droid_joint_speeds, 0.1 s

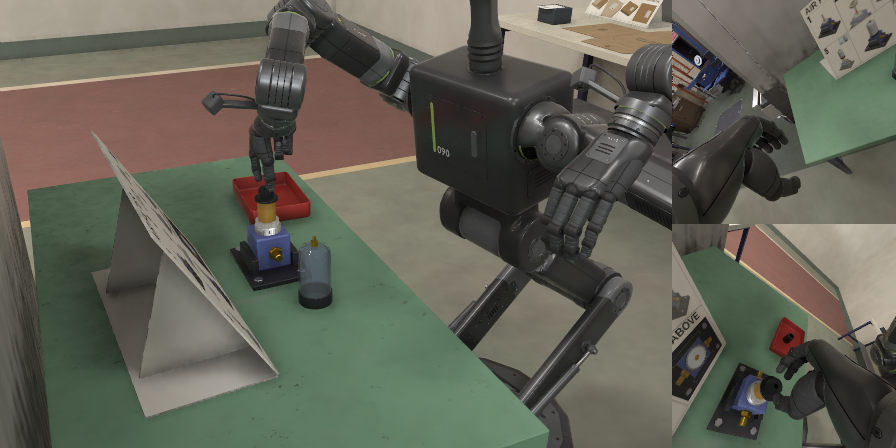R joints 134 0 -121 68 -56 115 -16, 497 -68 173, 0 0 -100, -34 -94 0, 27, tips 11 25 124, 24 69 125, 6 66 124, -10 43 56, -22 41 51. L joints 18 81 44 115 89 -108 20, 351 457 241, 0 0 -100, -100 0 0, 52, tips 15 -13 124, 21 -80 125, 4 -80 125, -12 -81 122, -28 -83 109. Torso joints 184. Base. Camera 1032 918 652, -51 -73 -45, -82 57 0

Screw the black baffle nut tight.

[0.01, -0.07, 0.40, 0.23, -0.63, -0.06, -0.66, 0.43, 0.006, -0.045, 0.009, 0.001, 0.058, 0.009, 0.000, 0.066, 0.009, 0.000, -0.012, 0.014, 0.009, -0.012, 0.002, -0.01, 0.00, -0.01, 0.00, -0.01, 0.01, 0.00, 0.46, 0.000, 0.000, 0.000, 0.000, 0.000, 0.000, 0.000, 0.000, 0.000, 0.000, 0.000, 0.000, 0.000, 0.000, 0.000, 0.002, 0.000, 0.000, 0.00]
